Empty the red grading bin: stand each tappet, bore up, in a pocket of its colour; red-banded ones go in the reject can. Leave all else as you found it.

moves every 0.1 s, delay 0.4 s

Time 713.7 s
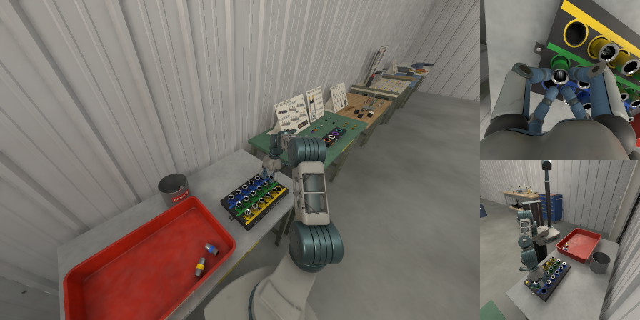C539 R544671418490599503409492459029t500470657i531500657m500518652r482500653e556576351

Rt500496501i505500500m500513504r488500504
Rt500499501i501500500m500511504r489500504
R500496500i499500500
R500490500m500504501r496500501
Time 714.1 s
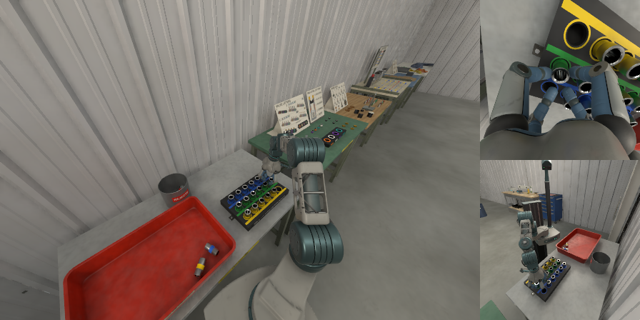C539 R544674418490599503409492459035t500467657i535500657m500521652r479500653e556577352

R497481497m500503501
R493472492
R486470484499501500500
R478476474r499500500
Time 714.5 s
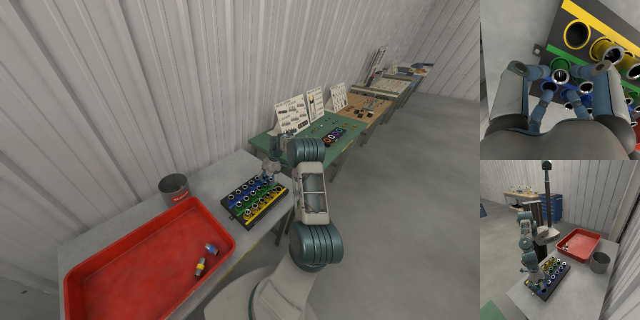C539 R544673418490599503409492459051t500463658i538500657m500534656r466500657e556577351

R470484466499501499500
R465489460499502498500
R463493457
R462496457498502499500
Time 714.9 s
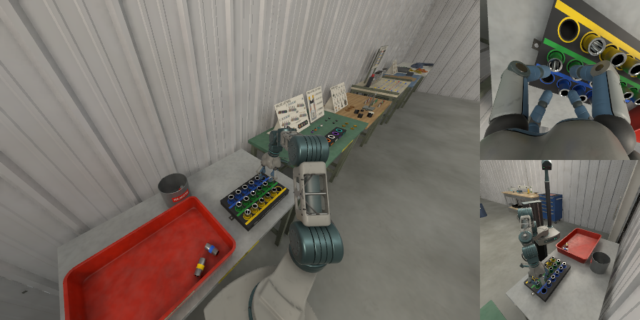C539 R541663415490599504409493460054t500464658i537500657m500536657r465500657e555571346

R462497457498502499500e491489474
R462498457498502499500
R463498456499502499500
R462499457499502499500
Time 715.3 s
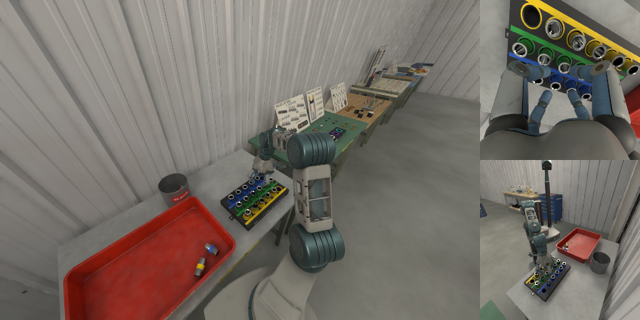C539 R528658399492600503408494462054t500464658i537500657m500536657r464500657e550562334

R461500457499502499500
R462501457498502499500
R463502456498502499500
R463502457
